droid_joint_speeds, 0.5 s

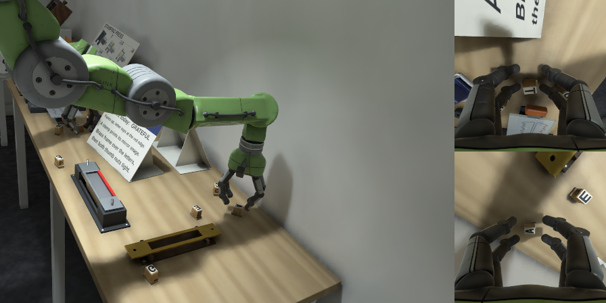R joints 8 25 36 26 147 105 18, 615 -276 60, 0 0 -100, -50 87 0, 40, tips 18 -28 146, 18 28 147, -18 28 147, -18 -28 147. L joints 21 -5 50 47 144 111 123, 489 351 24, 0 -1 -100, -100 0 0, 33, tips 18 25 147, 18 -25 147, -18 -25 147, -18 25 146. Torso joints 782. Base. Camera -80 -794 600, 69 59 -43, 70 -69 18

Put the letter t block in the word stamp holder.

[0.00, 0.00, 0.00, 0.00, 0.00, 0.00, 0.00, 0.68, 0.000, 0.000, 0.000, 0.000, 0.000, 0.000, 0.000, 0.000, 0.000, 0.000, 0.000, 0.000, 0.00, 0.00, 0.00, 0.00, 0.00, 0.00, 0.00, 0.89, 0.000, -0.017, 0.000, 0.000, 0.016, 0.000, 0.000, 0.013, 0.000, 0.000, -0.012, 0.000, 0.000, 0.000, 0.000, 0.000]
